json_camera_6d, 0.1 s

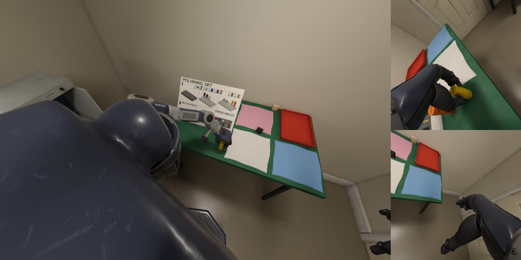R 485 261 336, 0 61 79, 79 -49 38, 96, tips 15 -12 123, 21 106 124, 4 106 125, -13 107 122, -28 104 102. L 162 86 789, 5 51 86, -93 -30 23, 19, tips 14 -28 124, 25 -62 126, 6 -62 125, -10 -42 56, -22 -42 51. Base. Head 52 52. Camera 736, 0 -61 -79
{"right": {"position": [0.485, 0.261, 0.336], "rotation": [-0.617, -0.622, 0.483, 0.787, -0.487, 0.379], "gripper": 0.096, "thumb": [0.015, -0.012, 0.123], "index": [0.021, 0.106, 0.124], "middle": [0.004, 0.106, 0.125], "ring": [-0.013, 0.107, 0.122], "little": [-0.028, 0.104, 0.102]}, "left": {"position": [0.162, 0.086, 0.789], "rotation": [-0.371, 0.810, -0.453, -0.927, -0.296, 0.231], "gripper": 0.019, "thumb": [0.014, -0.028, 0.124], "index": [0.025, -0.062, 0.126], "middle": [0.006, -0.062, 0.125], "ring": [-0.010, -0.042, 0.056], "little": [-0.022, -0.042, 0.051]}, "base": [0.000, 0.000, 0.000], "head": [0.906, 0.909]}

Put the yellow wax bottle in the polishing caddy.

{"right": {"position": [0.485, 0.261, 0.336], "rotation": [-0.617, -0.622, 0.483, 0.787, -0.487, 0.379], "gripper": 0.096, "thumb": [0.015, -0.012, 0.123], "index": [0.021, 0.106, 0.124], "middle": [0.004, 0.106, 0.125], "ring": [-0.013, 0.107, 0.122], "little": [-0.028, 0.104, 0.102]}, "left": {"position": [0.162, 0.082, 0.784], "rotation": [-0.371, 0.810, -0.454, -0.927, -0.296, 0.230], "gripper": 0.004, "thumb": [0.016, -0.041, 0.121], "index": [0.023, -0.053, 0.124], "middle": [0.006, -0.058, 0.123], "ring": [-0.010, -0.044, 0.056], "little": [-0.021, -0.042, 0.051]}, "base": [0.000, 0.000, 0.000], "head": [0.906, 0.909]}
